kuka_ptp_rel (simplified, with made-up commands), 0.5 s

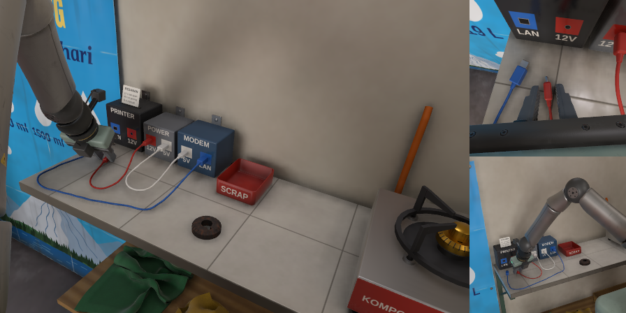R joints -40 43 2 98 -65 17 85, 574 388 18, 55 14 -82, 26 -97 0, 24. Torso joints 491. Camera 22 -224 464, 80 36 -48, 45 -89 8

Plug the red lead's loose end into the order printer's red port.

PTP_REL {A1 -0.05, A2 0.16, A3 -0.03, A4 -0.07, A5 -0.22, A6 -0.03, A7 0.29}
GRIP(4.4)
